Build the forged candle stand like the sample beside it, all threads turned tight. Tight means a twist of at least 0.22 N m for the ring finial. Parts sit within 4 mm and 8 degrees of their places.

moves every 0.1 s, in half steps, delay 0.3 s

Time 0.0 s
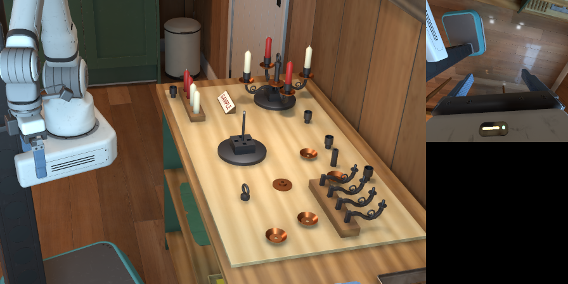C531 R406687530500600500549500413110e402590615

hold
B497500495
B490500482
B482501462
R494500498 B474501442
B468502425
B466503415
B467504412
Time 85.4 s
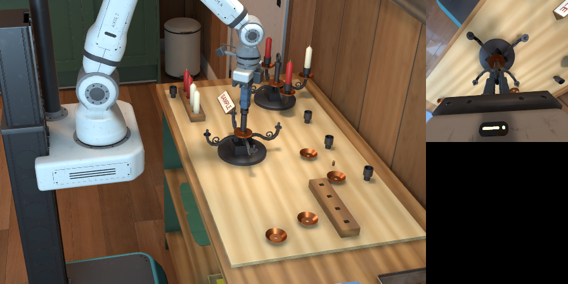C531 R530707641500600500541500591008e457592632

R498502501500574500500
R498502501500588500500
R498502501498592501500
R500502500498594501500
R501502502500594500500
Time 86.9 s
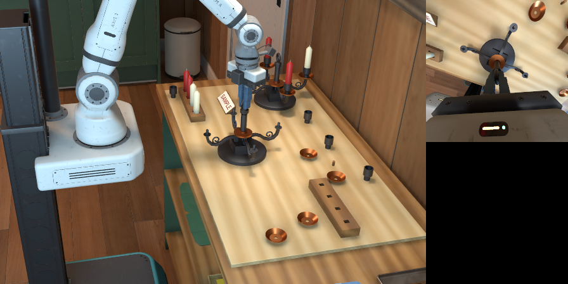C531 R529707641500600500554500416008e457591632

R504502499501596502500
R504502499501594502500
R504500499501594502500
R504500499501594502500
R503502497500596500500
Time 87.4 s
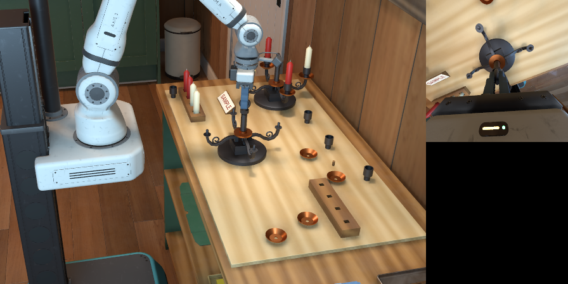C531 R529707641501600500471500404008e457591632

R503502497500592500500
R503500497500574500500
R503500497500550500500
R503500497500526500500
hold
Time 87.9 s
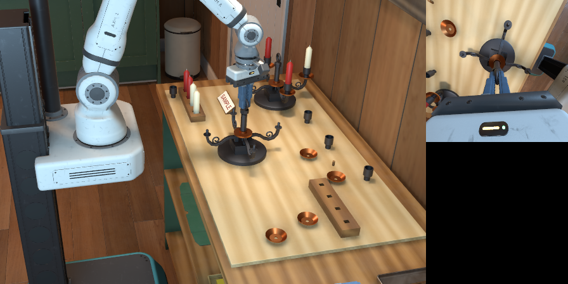C531 R529708642500600500413500451008e457591633

hold
R500500500
hold
hold
hold
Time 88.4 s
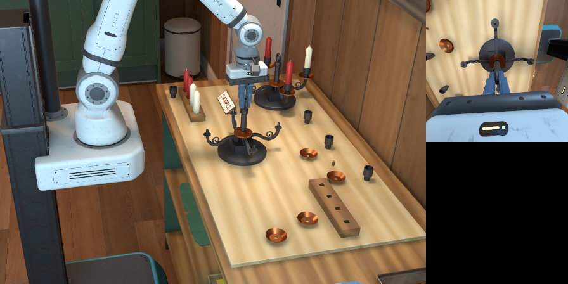C531 R529708642500600500404500473008e457591633

R500500500500500500526
hold
hold
hold
hold
hold
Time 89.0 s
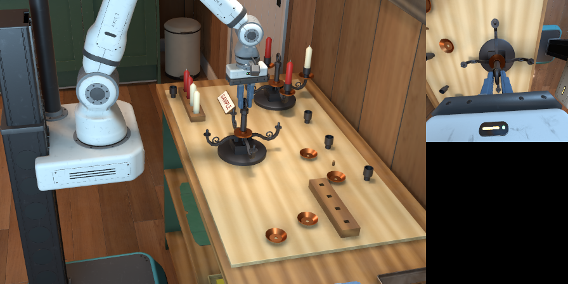C531 R529708642500600500404500473024e457591633

R501500498
R502496487
R503490474502500501500
R501490468502492501500
R497496470500482500500
R488500472498474501500
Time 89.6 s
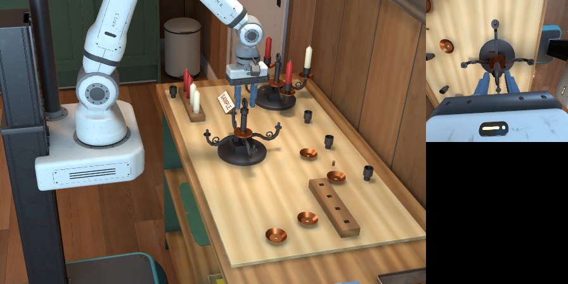C531 R530707640500600500404500473034e457591632

R478500475500470500500
R473500485500468500500
R470500496500466500500
R475500507500466500500
R480500518500466500500
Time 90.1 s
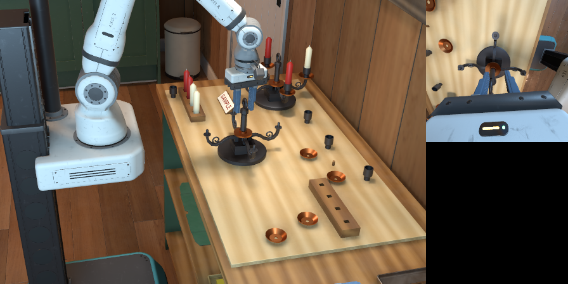C531 R527706632500600501411500454034e453590630

R484500524500466500500
R486500525500466500500
R497500526500466500500
R512500526500466500500
R524500524501466502500
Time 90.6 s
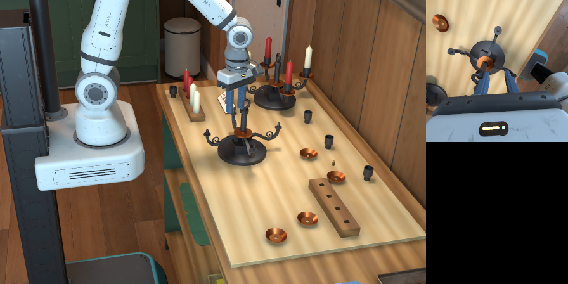C531 R522706635500600500428500431034e450589630

R533500519502466499500
R536500508502466499500
R538500495500466500500
R540500488500466500500
R540500486500466500500
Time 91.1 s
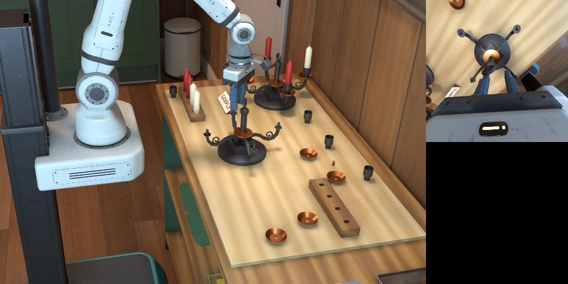C531 R526706641500600500456500410033e454591632

R530500481501466498500
R519500472501468498500
R509500466500468500500
R502500466498466501500
R491500476500466500500
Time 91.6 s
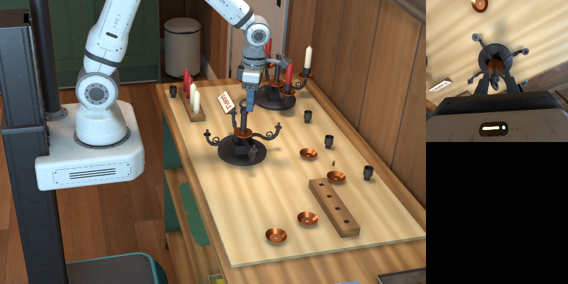C531 R534707637500600500486500401034e460593631

R480500487500466500500
R472500491500466500500
R472500496500466500500
R476500503500466500500
R479500513500466500500
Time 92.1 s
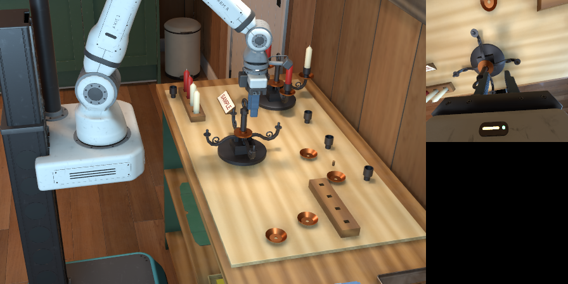C531 R533707631500600500517500402034e459592629

R480500525500466500500
R487500535500468500500
R503500537500468500500
R517500535500466500500
R526500530500466500500
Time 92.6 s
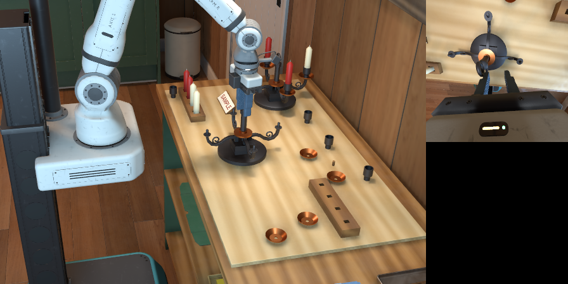C531 R528707632500600500545500410033e455591630

R529500529500466500500
R532500524502466499500
R534500515502466499500
R534500502500468500500
R536500494500468500500
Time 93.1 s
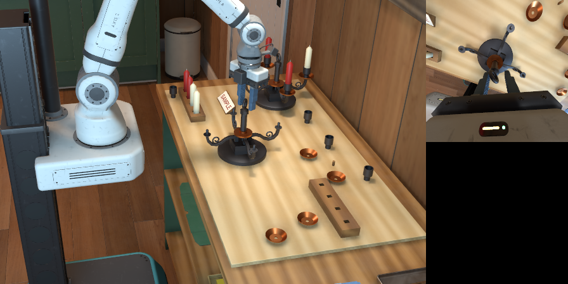C531 R531707641500600499570499429034e458592633

R528500481500466500500
R512500476500466500500
R501500475500466500500
R495500476500466500500
R489500478500468500500
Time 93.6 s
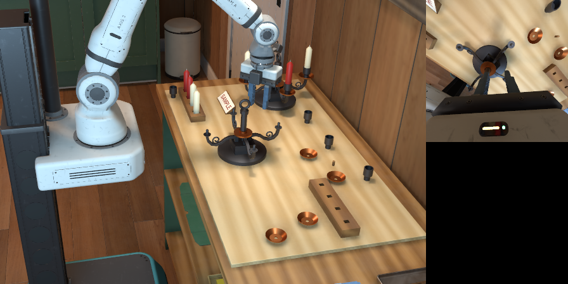C531 R540707640499600500590500457034e465595633

R484498480499468498500
R478498488500466500500
R470500496500466500500
R468500512500466500500
R469500524500466500500
